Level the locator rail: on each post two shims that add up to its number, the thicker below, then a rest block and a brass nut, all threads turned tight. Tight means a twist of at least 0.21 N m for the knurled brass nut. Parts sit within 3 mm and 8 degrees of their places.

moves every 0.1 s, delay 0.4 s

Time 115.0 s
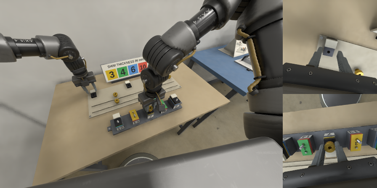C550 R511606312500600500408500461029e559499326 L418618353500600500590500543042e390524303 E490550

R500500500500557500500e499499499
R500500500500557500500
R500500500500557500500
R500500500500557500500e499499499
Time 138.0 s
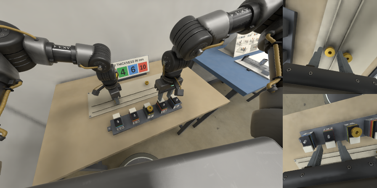C550 R530598324500600500408500461042e588508328 L461622336500600500451500587042e410529313 E490550

L500500500501500500460
L500500500501500500460
L500500500500500500460
L500499500500500500466
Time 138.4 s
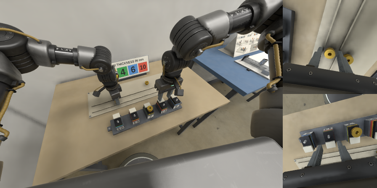C550 R530598324500600500408500461042e588508328 L461624336500600500451500587042e410530313 E490550

hold
hold
R500500501500499500500 L500498499
R497501508500492500500 L500491499
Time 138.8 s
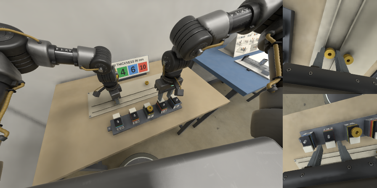C550 R530598324500600500408500461042e588508328 L461624336500600500451500587029e410530313 E490550

R494502518500482500500e494501502 L500482499e501484496
R489504529500470500500 L501471496
R486505537501462500500 L503463491
R485507540501459500500 L505464481e498471489
R485509542501457500500 L507469472e502467487
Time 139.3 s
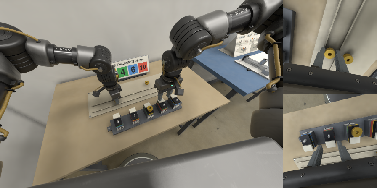C550 R529599326500600500411500454042e586509329 L461621336500600501451500587029e410527312 E490550

R486511542500458500500 L509476466e503472488
R486512542500458500500 L510480463499500500500e502479491
R485513542501457501500 L510485461e502485493
R484514542501457501500 L510490460e504488495
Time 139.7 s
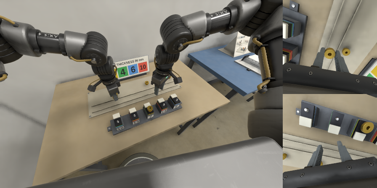C550 R523601342500600500449500414042e579512332 L463607330500600501451499587029e409514308 E490550

R485514541501457500500 L511495458e508491497
R485514540501459500500 L511498459
R488516535501465500500 L510502465
R491517527501473500500 L508506473
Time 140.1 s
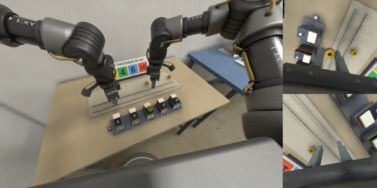C550 R517607359500600499509499400042e567515335 L467599315500600501451499587029e410506304 E490550

R494516516501484501500 L505508483
R497514507500493501500 L503508492
R499508502500498500500 L501505497
L500502499
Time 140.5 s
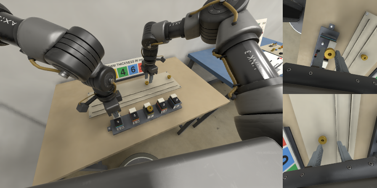C550 R512613375500600499559499420042e554520336 L471599300500600501451499587029e415505305 E490550

R500500499 L500500499
hold
hold
R500504500
